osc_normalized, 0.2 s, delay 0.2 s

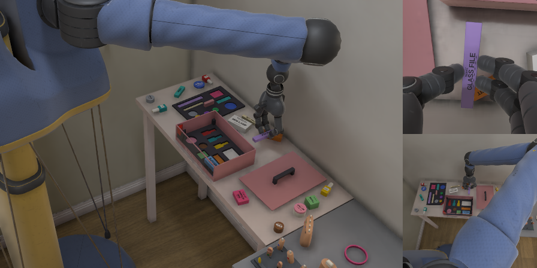R 719 -341 95, 0 0 -100, 14 99 0, 15, tips 0 -19 176, 15 18 178, -15 18 178. Camera -454 -1245 1325, 51 56 -65, 76 -65 4

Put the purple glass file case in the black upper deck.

[-0.028, 0.341, 0.018, -0.005, 0.008, 0.013, 1.00, 0.000, 0.000, 0.000, 0.000, 0.000, 0.000, 0.000, 0.000, 0.000]
